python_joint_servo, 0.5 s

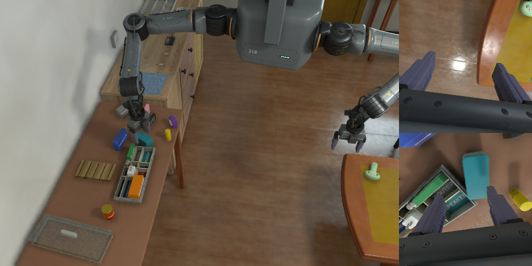R joints 83 75 -105 97 -69 -4 39, 406 -489 770, 0 0 -100, -95 31 0, 67. L joints 64 97 -106 137 -56 -26 129, 187 399 746, 0 0 -100, -14 99 0, 94. Torso joints 580. Base. Camera 1343 122 1974, -63 -22 -74, -31 95 -2
right.servo_j([1.452, 1.315, -1.828, 1.690, -1.204, -0.078, 0.683])
right.gripper.move(0.067)
left.servo_j([1.109, 1.693, -1.847, 2.383, -0.977, -0.463, 2.251])
left.gripper.move(0.094)
torso.move(0.580)
base.move(0.000, 0.000, 0.000)

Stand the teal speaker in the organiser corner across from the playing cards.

right.servo_j([1.452, 1.314, -1.828, 1.688, -1.207, -0.077, 0.683])
left.servo_j([1.109, 1.693, -1.848, 2.384, -0.975, -0.464, 2.251])
base.move(0.001, 0.010, -0.069)
